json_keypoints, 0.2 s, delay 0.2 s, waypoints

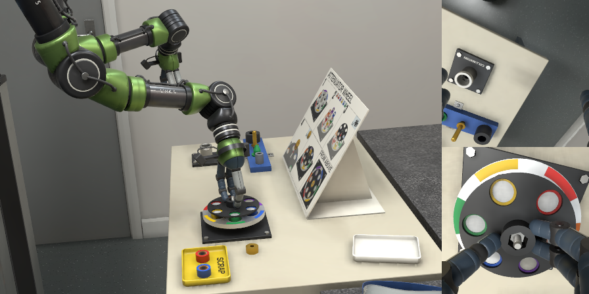R 499 -58 72, 0 0 -100, -39 92 0, 27, tips 0 -22 145, 12 22 146, -12 22 146. L 309 457 186, 0 0 -100, -43 90 0, 126, tips 0 75 145, 12 -74 147, -12 -74 147. Base. Camera 569 -1539 743, -6 94 -34, 100 4 -7
{"right": {"points": [498.8, -57.9, 192.0, 507.7, -79.6, 72.0, 489.4, -36.3, 72.0], "thumb": [0.0, -21.9, 144.9], "index": [11.5, 22.0, 145.8], "middle": [-11.5, 22.3, 146.3]}, "left": {"points": [308.5, 457.7, 305.7, 276.9, 523.3, 185.6, 340.4, 391.7, 185.9], "thumb": [0.0, 75.2, 145.4], "index": [11.5, -74.1, 146.5], "middle": [-11.5, -74.1, 146.5]}, "base": [0.0, 0.0, 0.000]}

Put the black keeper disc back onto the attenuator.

{"right": {"points": [499.8, -59.2, 224.8, 509.5, -83.2, 104.8, 488.9, -35.5, 104.9], "thumb": [0.0, -25.0, 144.9], "index": [11.5, 24.9, 145.9], "middle": [-11.5, 24.9, 146.3]}, "left": {"points": [308.4, 457.5, 306.0, 276.8, 523.2, 185.9, 340.3, 391.6, 186.1]}, "base": [0.5, 0.1, 0.000]}
